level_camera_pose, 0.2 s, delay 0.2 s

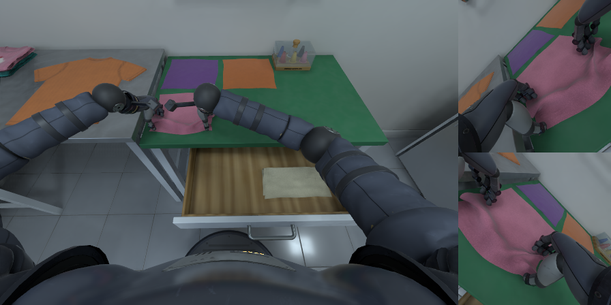R -90 490 460, 0 100 1, -19 -1 98, 55, tips 15 13 125, 21 81 126, 4 84 125, -12 83 122, -28 85 109. L -279 489 464, 0 100 2, -15 2 -99, 58, tips 15 -10 125, 21 -81 126, 4 -86 125, -12 -85 121, -27 -84 111. Base. Head 0 57. Camera 1265, 0 84 54, 100 0 0
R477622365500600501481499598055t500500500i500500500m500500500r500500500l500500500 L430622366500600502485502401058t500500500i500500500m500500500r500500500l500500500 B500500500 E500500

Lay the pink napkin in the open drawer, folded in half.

R477623366500600501482499598068t500492500i500507500m500504500r500505500l500505500 L430623366500600503485503401072t500509500i500493500m500497501r500496500l500494498
